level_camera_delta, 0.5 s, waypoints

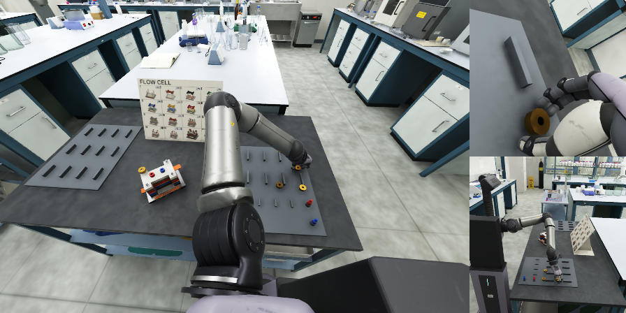R 283 581 440, 0 100 -1, 90 0 43, 35, tips 13 16 105, 20 63 105, 5 63 105, -8 34 55. Base. Head -86 49. Camera 605, 0 75 66, 100 0 0

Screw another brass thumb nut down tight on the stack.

R500500500500500500480t500510500i500489500m500490500r500500500 B500500500 E500500
